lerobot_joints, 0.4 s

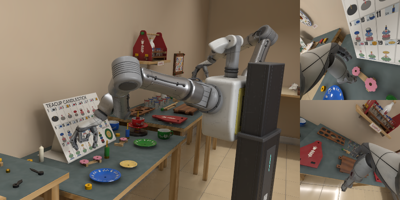R joints 7 144 -31 107 -22 29 156, 502 -485 332, 0 0 -100, 100 0 0, 104, tips 9 -10 133, 25 112 135, 7 113 135, -11 113 131. L joints 93 101 -124 134 43 -72 126, 487 521 89, 1 -1 -100, -50 -87 0, 62, tips 12 -12 134, 25 -90 135, 7 -90 135, -11 -44 71. Torso joints 558. Base. Camera -585 1363 570, 63 -76 -19, -76 -65 5
{"right_j1.pos": 6.8, "right_j2.pos": 144.4, "right_j3.pos": -31.1, "right_j4.pos": 107.2, "right_j5.pos": -21.6, "right_j6.pos": 29.1, "right_j7.pos": 155.7, "right_grip.pos": 100, "right_thumb_x.pos": 8.8, "right_thumb_y.pos": -10.0, "right_thumb_z.pos": 133.1, "right_index_x.pos": 24.9, "right_index_y.pos": 112.3, "right_index_z.pos": 134.9, "right_middle_x.pos": 6.5, "right_middle_y.pos": 112.7, "right_middle_z.pos": 135.3, "right_ring_x.pos": -11.4, "right_ring_y.pos": 113.1, "right_ring_z.pos": 131.3, "left_j1.pos": 93.2, "left_j2.pos": 100.7, "left_j3.pos": -123.5, "left_j4.pos": 133.6, "left_j5.pos": 43.4, "left_j6.pos": -71.9, "left_j7.pos": 125.8, "left_grip.pos": 60, "left_thumb_x.pos": 12.2, "left_thumb_y.pos": -11.7, "left_thumb_z.pos": 134.0, "left_index_x.pos": 25.4, "left_index_y.pos": -89.7, "left_index_z.pos": 135.4, "left_middle_x.pos": 6.8, "left_middle_y.pos": -90.3, "left_middle_z.pos": 135.4, "left_ring_x.pos": -10.6, "left_ring_y.pos": -43.7, "left_ring_z.pos": 71.0, "t1.pos": 558.4, "forward.pos": 0.0, "left.pos": 0.0, "turn_left.pos": 0.0}

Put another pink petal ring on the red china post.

{"right_j1.pos": 6.9, "right_j2.pos": 144.5, "right_j3.pos": -31.2, "right_j4.pos": 107.3, "right_j5.pos": -21.6, "right_j6.pos": 29.0, "right_j7.pos": 155.7, "right_grip.pos": 100, "right_thumb_x.pos": 8.8, "right_thumb_y.pos": -9.9, "right_thumb_z.pos": 133.1, "right_index_x.pos": 24.9, "right_index_y.pos": 112.2, "right_index_z.pos": 134.9, "right_middle_x.pos": 6.5, "right_middle_y.pos": 112.7, "right_middle_z.pos": 135.4, "right_ring_x.pos": -11.4, "right_ring_y.pos": 113.0, "right_ring_z.pos": 131.4, "left_j1.pos": 87.9, "left_j2.pos": 98.3, "left_j3.pos": -124.8, "left_j4.pos": 131.4, "left_j5.pos": 39.4, "left_j6.pos": -70.8, "left_j7.pos": 132.5, "left_grip.pos": 60, "left_thumb_x.pos": 11.9, "left_thumb_y.pos": -12.0, "left_thumb_z.pos": 134.0, "left_index_x.pos": 25.4, "left_index_y.pos": -89.7, "left_index_z.pos": 135.4, "left_middle_x.pos": 6.8, "left_middle_y.pos": -90.3, "left_middle_z.pos": 135.5, "left_ring_x.pos": -10.6, "left_ring_y.pos": -43.7, "left_ring_z.pos": 70.4, "t1.pos": 558.5, "forward.pos": 0.0, "left.pos": 0.1, "turn_left.pos": 0.0}
